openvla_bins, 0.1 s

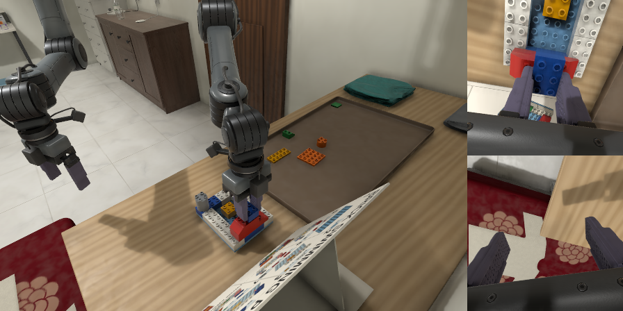R -409 56 667, 7 79 61, 91 20 -36, 94. L 35 121 612, 7 79 61, 77 -44 47, 30. Base. Camera 560, -7 -79 -61

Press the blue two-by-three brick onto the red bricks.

128 128 128 128 128 128 255 128 129 129 128 128 128 59 128 128 128
